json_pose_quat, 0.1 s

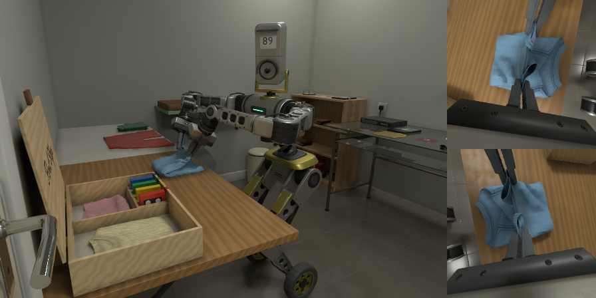R 478 -79 82, 39 38 -84, 91 -4 41, 5. L 482 36 81, 36 -41 -84, -91 4 -41, 6. Base. Camera 950 1094 423, -49 -83 -27, -86 51 1
{"right": {"position": [0.478, -0.079, 0.082], "rotation": [0.010, 0.661, 0.694, 0.286], "gripper": 0.005}, "left": {"position": [0.482, 0.036, 0.081], "rotation": [0.002, 0.631, -0.722, 0.284], "gripper": 0.006}, "base": [0.000, 0.000, 0.000]}

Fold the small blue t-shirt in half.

{"right": {"position": [0.474, -0.079, 0.077], "rotation": [0.033, 0.652, 0.694, 0.304], "gripper": 0.004}, "left": {"position": [0.477, 0.036, 0.076], "rotation": [-0.022, 0.620, -0.721, 0.308], "gripper": 0.005}}
